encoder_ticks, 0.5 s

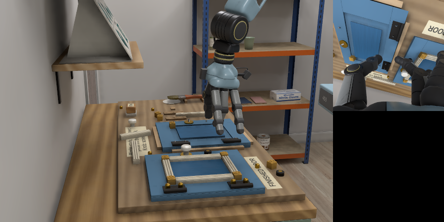R joints 6 20 25 124 -27 35 -67, 594 121 124, 14 -9 -99, -28 95 -12, 33, tips 0 -29 176, 30 124 157, 0 27 178, -30 119 162. Torso joints 529. Base. Camera 743 1292 507, 0 -95 -30, -100 1 -1
2112,2270,2336,3453,1739,2452,1284,33,0,-29,176,30,124,157,0,27,178,-30,119,162,529,0,0,2048

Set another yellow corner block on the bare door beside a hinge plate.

2087,2281,2456,3495,1653,2502,964,33,0,-29,176,30,124,157,0,28,178,-30,124,157,529,0,0,2048
